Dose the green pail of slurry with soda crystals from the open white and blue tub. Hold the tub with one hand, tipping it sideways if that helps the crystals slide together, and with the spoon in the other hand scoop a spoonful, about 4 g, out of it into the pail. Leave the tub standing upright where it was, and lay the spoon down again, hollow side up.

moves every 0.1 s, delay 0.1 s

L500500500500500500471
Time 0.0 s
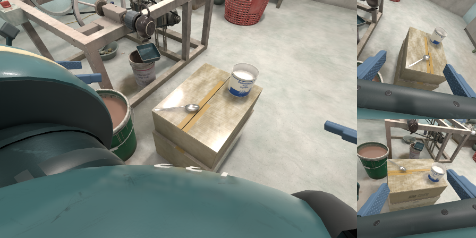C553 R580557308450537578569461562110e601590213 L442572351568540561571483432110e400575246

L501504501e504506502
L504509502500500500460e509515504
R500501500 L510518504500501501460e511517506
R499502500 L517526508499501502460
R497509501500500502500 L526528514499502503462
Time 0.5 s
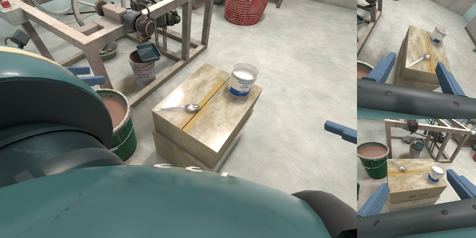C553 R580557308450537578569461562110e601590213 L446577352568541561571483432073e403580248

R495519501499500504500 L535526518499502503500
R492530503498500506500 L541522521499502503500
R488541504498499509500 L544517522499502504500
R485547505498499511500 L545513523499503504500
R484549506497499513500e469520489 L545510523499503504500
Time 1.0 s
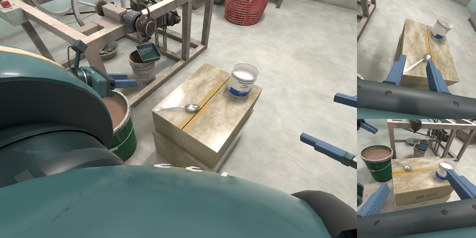C553 R576573310446533577572471563110e594596208 L467590363568546557569486429040e403585262

R483549507496499514500e469517494 L546508523498503505500
R482548508496499514500e472514497 L546506524498503505500e513507554
R480546511496499512500e475511502 L546505524499503504500
R478544515497499510500 L547504524499504504500
R478538516498499507500 L547503524499504504500
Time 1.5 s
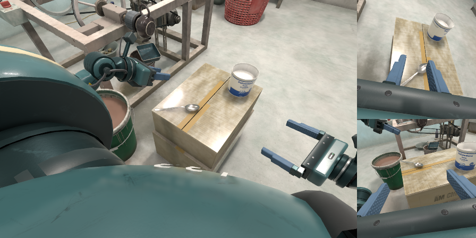C553 R565600315437523574575494566110e578605205 L492594376568553552565490425040e408589290

R480529515498499504500 L546502524499503504500
R486518512499500502500 L547502523498503504500
R492509508 L547502523498504504500
R497503503 L547502524499504504500
R499501501 L547501524499503503500
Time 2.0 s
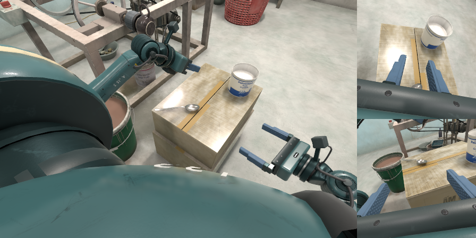C553 R557611322435521573575500566110e571607210 L518595389566559546561493421040e426589316

R500500500 L547501523499503503500
L547502523499503503500e552495522
L548503524499503502500
L547505524500502501500
L544507522500501501500
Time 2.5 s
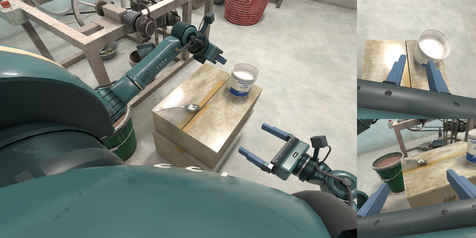C553 R557611322435521573575499566110e571607210 L544597403565564541556495418040e454586330

L540509520
L530509516
L520508510
L510505505
L504502501
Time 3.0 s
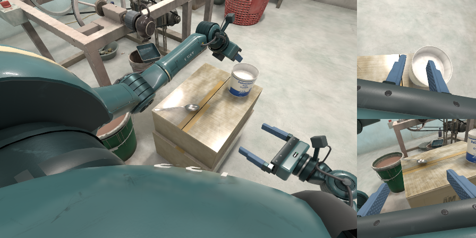C553 R557611322435521573575500566110e571607210 L560602411565564541556495417040e474578335

hold
hold
L501501500
L502504501
L503508503
L506515505
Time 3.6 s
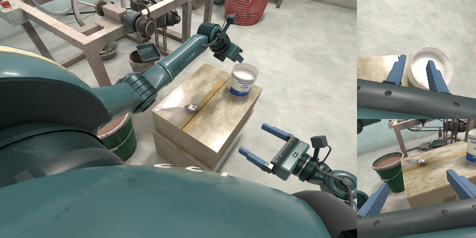C553 R557611322435521573575500566110e571607210 L561603412565564541556495417040e475578335

L509520507
L509521506
L508518505
L507516504
L505512504
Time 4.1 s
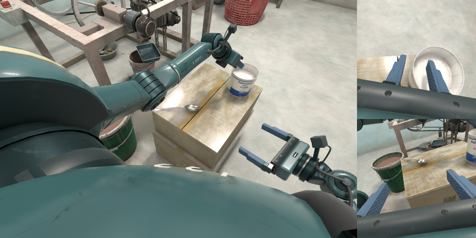C553 R557611322435521573575500566110e571607210 L565612415565564540556495417040e482575334

L503508503
L502505502
hold
L500501500
L500501500500500500460
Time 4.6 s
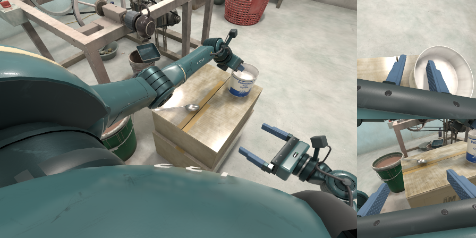C553 R557611322435521573575500566110e571607210 L567616416565564541556495417040e486573334

hold
hold
hold
hold
hold
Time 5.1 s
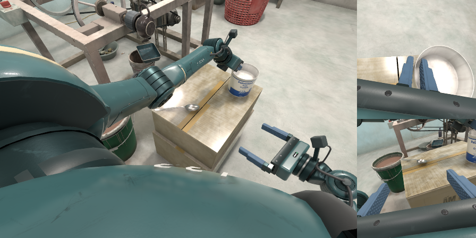C553 R557611322435521573575500566110e571607210 L567617416565564541556495417009e486573334

hold
hold
hold
hold
hold
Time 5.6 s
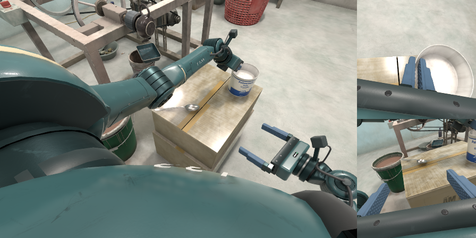C553 R557611322435521573575500566110e571607210 L567617416565564541556495417007e486573334

L500498499
L499495498
L498489495500501500500
L497484492
L495480485500502499500
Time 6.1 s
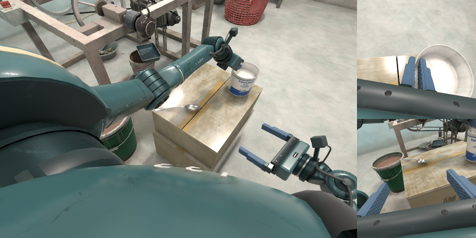C553 R557611322435521573575500566110e571607210 L566614414565565540556496417007e484574334

L492480477500503499500e477519494
L490481469499505499500
L488483463499507500500
L486486459500509500500
L486490456500510499500
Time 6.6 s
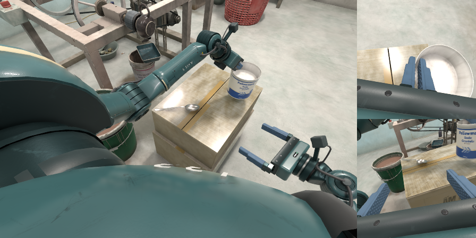C553 R557611322435521573575500566110e571607210 L561604399568565535548496412007e470583331

L485493454499510499500
L485495454499511500500e472512488
L485497454499511500500
L485498454499510499500
L485499455499510499500
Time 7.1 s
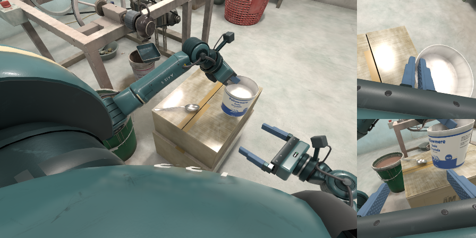C553 R557611322435521573575500566110e571607210 L552601374574564521531496405007e454590325

L485501456499509500500
L487501462500507500500
L489501469500505499500
L493501480499504499500
L496500488
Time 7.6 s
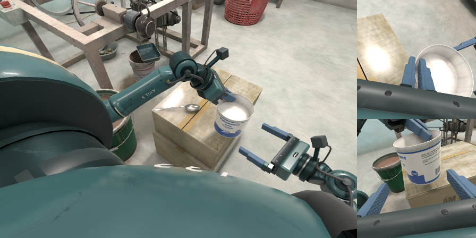C553 R557611322435521573575500566110e571607210 L545602353576564511518496402007e440593319

L498500494
hold
hold
hold
hold
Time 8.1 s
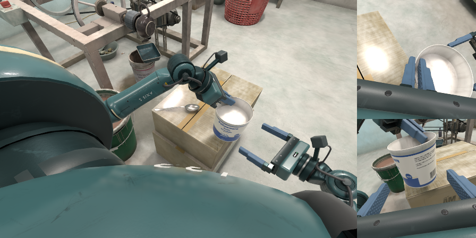C553 R557611322435521573575500566110e571607210 L545602351576564510517495402007e438593318

hold
Re504498499
Re515495496
Re523493494
Re526491494
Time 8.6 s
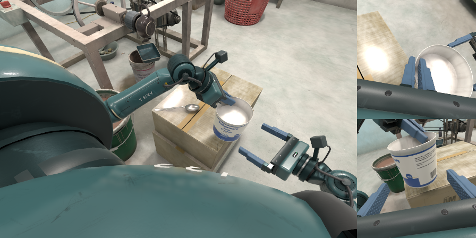C553 R557611322435521573575500566110e574606209 L545602351576564510517495402007e438593318

R499500501e520492497
R497502504e508496502
R493504508
R488506515501500501500
R484507520
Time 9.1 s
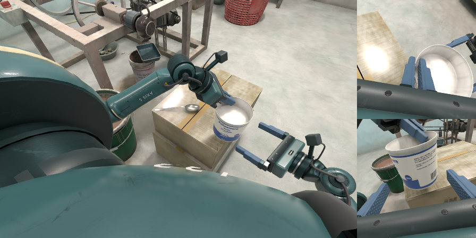C553 R555612325435520573575500566110e581603209 L545602351576564510517495402007e438593318

R481505521501500500500
R481503521
R483502519501500500500e498497519
R486500516e505494516
R489500513e507494513
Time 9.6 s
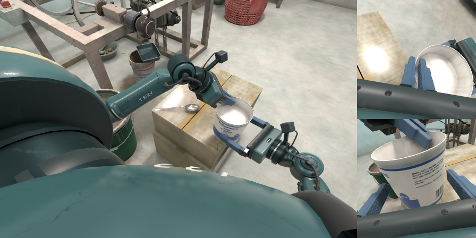C553 R545615336435518573574499567110e577603220 L545602351576564510517495402007e438593318

R491500510e506495510
R494500506
R497500504
R499500502
hold
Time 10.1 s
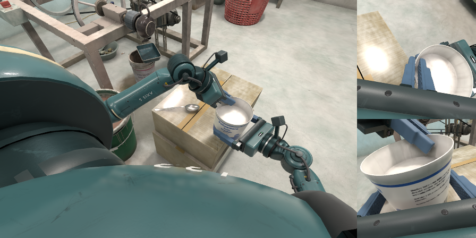C553 R542615340435518573575499567110e578601225 L545602351576564510517495402007e438593318

R500500499500500500495
hold
R500500500
R500500500500500500495
hold
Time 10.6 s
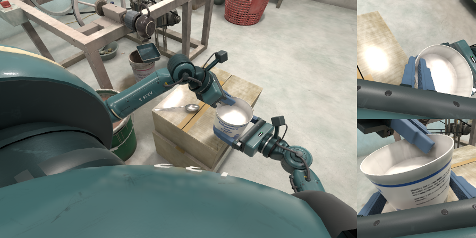C553 R542615340435519574575499566103e578601225 L545602351576564510517495401007e438593318

hold
hold
R499499500500500500495
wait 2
R500500500 L500500500500500500531
hold
